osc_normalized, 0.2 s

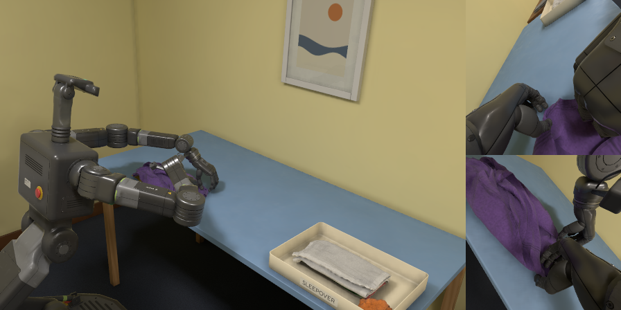R 483 -170 800, 0 0 -100, 93 38 0, 23, tips 15 27 124, 21 66 125, 4 64 125, -12 63 122, -27 65 109. L 617 -166 801, 1 0 -100, -50 86 0, 22, tips 15 -29 125, 21 -66 125, 4 -66 125, -13 -66 121, -27 -67 109. Base. Camera -558 -1467 1721, 66 64 -40, 71 -71 3

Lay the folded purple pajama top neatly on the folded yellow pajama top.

[-0.006, 0.006, -0.002, 0.000, 0.000, 0.000, 0.68, 0.001, 0.022, 0.000, 0.000, -0.014, 0.000, 0.000, -0.026, 0.000, 0.000, -0.019, 0.000, 0.000, -0.014, 0.000, 0.002, -0.003, -0.002, -0.008, 0.011, 0.000, 0.73, 0.001, -0.018, 0.000, 0.000, 0.017, 0.000, 0.000, 0.019, 0.000, 0.000, 0.019, 0.000, 0.000, 0.013, 0.000, 0.000, 0.000, 0.000]
